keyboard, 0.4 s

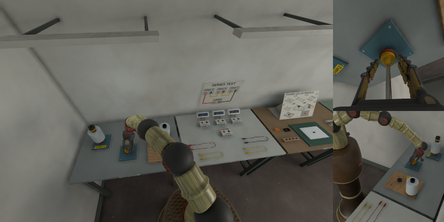R -341 1035 519, -21 90 -37, 86 -1 -51, 62. Camera 1103, 0 73 69, 100 0 0

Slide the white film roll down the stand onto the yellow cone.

> d16 r26 w20 i1 x7
